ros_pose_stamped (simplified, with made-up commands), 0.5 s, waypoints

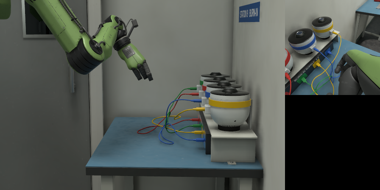R 407 -430 218, 57 -22 -79, -68 -67 -30, 32, tips 16 15 108, 16 79 109, 6 44 74, -10 40 66. Base. Camera -1046 -1112 406, 89 43 -16, 44 -90 -1
pose: {position: {x: 0.4069, y: -0.4303, z: 0.2177}, orientation: {x: -0.856, y: 0.404, z: -0.322, w: 0.021}}
gripper: {position: 0.0317}
thumb: {thumb_x: 0.0159, thumb_y: 0.0148, thumb_z: 0.1083}
index: {index_x: 0.0158, index_y: 0.0792, index_z: 0.1088}
middle: {middle_x: 0.0057, middle_y: 0.0437, middle_z: 0.0743}
ring: {ring_x: -0.0099, ring_y: 0.0403, ring_z: 0.0657}
base: {forward: 0.0000, left: 0.0000, turn_left: 0.000}

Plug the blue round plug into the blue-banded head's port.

finished: true
